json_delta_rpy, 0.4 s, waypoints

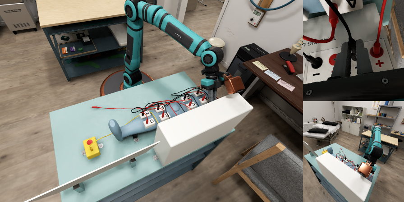R 778 -35 1011, 49 -16 -86, 30 95 0, 11. Base. Camera 899 -668 1651, -40 47 -79, 69 72 7

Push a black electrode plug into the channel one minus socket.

{"arm": {"position": {"x": 4.3, "y": -1.6, "z": -4.3}, "rotation": {"roll": 0.0, "pitch": 0.2, "yaw": -0.4}, "grip": 0.00}, "base": {"forward": 0.1, "left": 0.2, "turn_left": 0.0}}
